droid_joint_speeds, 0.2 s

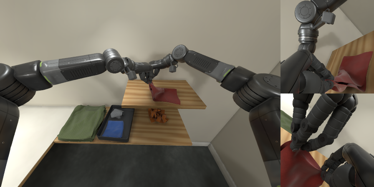R joints 103 28 -90 64 122 -51 -47, 629 -61 440, 30 18 -94, 26 93 26, 0, tips 17 45 123, 21 58 126, 4 53 125, -13 49 121, -28 51 109. L joints 110 29 -95 94 92 -33 10, 531 -47 467, 31 -30 -90, -43 80 -41, 0, tips 13 -40 124, 20 -50 126, 4 -50 125, -12 -47 122, -27 -49 110. Torso joints 399. Base. Head 0 35. Camera 82 0 707, 81 0 -58, 0 -100 0

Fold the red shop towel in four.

[-0.01, -0.01, 0.00, 0.00, -0.01, 0.01, 0.00, 1.00, 0.000, 0.000, 0.000, 0.000, 0.000, 0.000, 0.000, 0.000, 0.000, 0.000, 0.000, 0.000, 0.000, 0.000, 0.000, -0.01, 0.01, 0.00, 0.01, -0.01, 0.01, 0.00, 1.00, 0.000, 0.000, 0.000, 0.000, 0.000, 0.000, 0.000, 0.000, 0.000, 0.000, 0.000, 0.000, 0.000, 0.000, 0.000, 0.000, 0.000, 0.000, 0.00, 0.00, 0.00]
